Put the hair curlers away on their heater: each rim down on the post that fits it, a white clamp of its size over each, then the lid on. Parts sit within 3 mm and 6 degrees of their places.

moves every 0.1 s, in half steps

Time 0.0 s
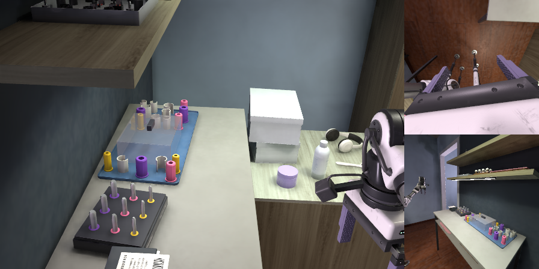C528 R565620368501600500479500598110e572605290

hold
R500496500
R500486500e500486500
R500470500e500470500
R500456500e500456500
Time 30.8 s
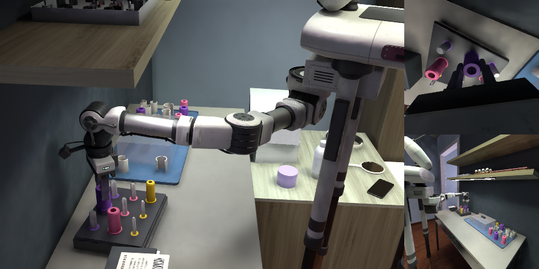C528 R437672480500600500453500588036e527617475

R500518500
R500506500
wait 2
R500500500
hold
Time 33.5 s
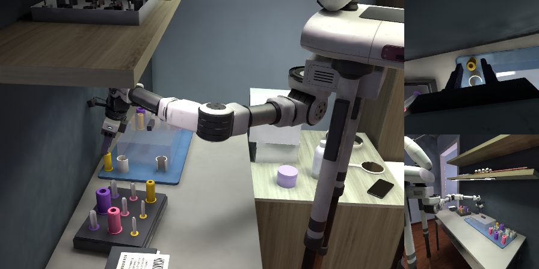C528 R424675550471596501503500600041e511618492

hold
hold
R502508498
R503518495
R503534495
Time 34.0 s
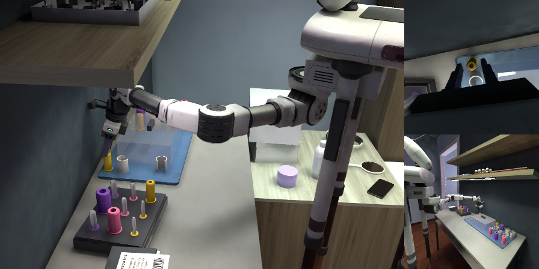C528 R424678549471596501503500600041e511619492

R500542498500500500475e501530496
R500538500e500528498
R500524502e502516498
R500510500
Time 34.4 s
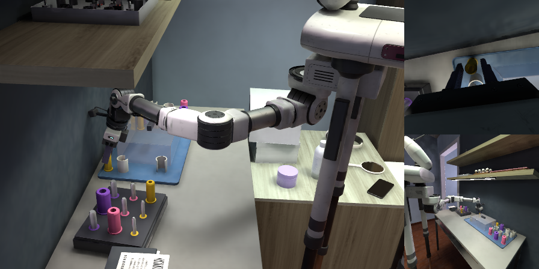C528 R424684549471596501503500600033e511623491

hold
hold
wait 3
R500474500500500500490
R502442498
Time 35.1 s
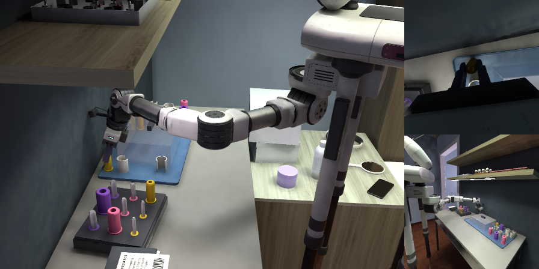C528 R424683549471596501503500600024e511623491

R504402491500494500500
R510384478500486500500
R518384452500474500500
R527402426500462500500
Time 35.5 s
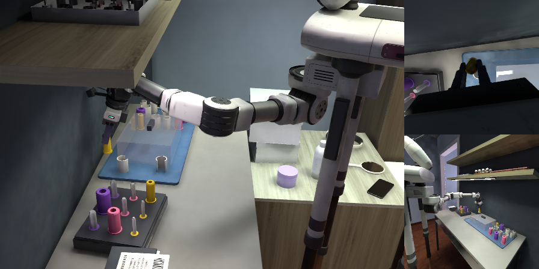C528 R426662545471596498494500600023e514611489

R537432400500454500500
R544462382500450500500
R548486373502446498500
R550496371502442498500
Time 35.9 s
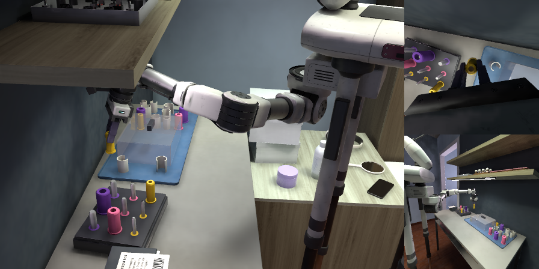C528 R433652526472595490465500594023e525605479

R550500371500440500500
R550500371498440500500
R550500373500442498500
R550500373500442498500e555500468
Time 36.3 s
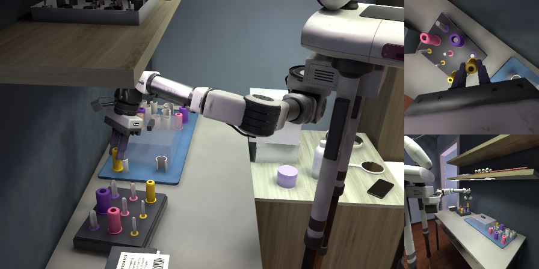C528 R444652497480596479427500568023e537602470

R550502373500444500500
R550502373500446500500
R550502375500452500500
R549506379500456500500
